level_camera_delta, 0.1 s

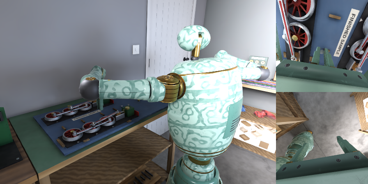R 623 376 1293, 0 100 2, 88 -1 48, 98. L -221 433 931, 0 100 0, -69 0 73, 14. Base. Camera 508, 0 33 94, 100 -1 0

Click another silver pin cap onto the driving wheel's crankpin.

R500500500 L500468460500500500486 B500500500
